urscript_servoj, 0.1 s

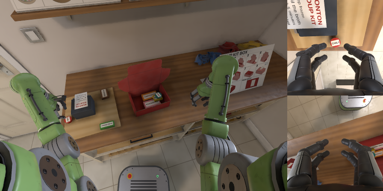R joints 15 -24 94 48 74 -164 -32, 458 -301 171, 0 -1 -100, 0 100 -1, 32, tips 18 -24 146, 18 24 147, -18 24 147, -18 -24 147. L joints 38 -14 81 43 56 -143 32, 418 464 114, 0 0 -100, -97 -24 0, 44, tips 18 30 146, 18 -30 146, -18 -30 147, -18 30 147. Torso joints 762. Base. Head 0 55. Camera 105 1 738, 57 0 -82, 0 -100 0
servoj([0.2673, -0.4118, 1.6376, 0.8366, 1.2848, -2.8544, -0.5513]) # right
rq_move(190) # right
set_thumb([0.018, -0.024, 0.146]) # right
set_index([0.018, 0.024, 0.147]) # right
set_middle([-0.018, 0.024, 0.147]) # right
set_ring([-0.018, -0.024, 0.147]) # right
servoj([0.6679, -0.2375, 1.4189, 0.7450, 0.9759, -2.4908, 0.5521]) # left
rq_move(167) # left
set_thumb([0.018, 0.030, 0.146]) # left
set_index([0.018, -0.030, 0.146]) # left
set_middle([-0.018, -0.030, 0.147]) # left
set_ring([-0.018, 0.030, 0.147]) # left
set_torso([0.762])
set_base([0.000, 0.000, 0.0000])
set_head([0.0001, 0.9608])

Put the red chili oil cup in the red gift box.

set_thumb([0.018, -0.023, 0.147]) # right
set_middle([-0.018, 0.024, 0.146]) # right
servoj([0.6672, -0.2306, 1.3858, 0.7575, 0.9558, -2.4638, 0.5325]) # left
set_base([0.000, 0.000, 0.0001])
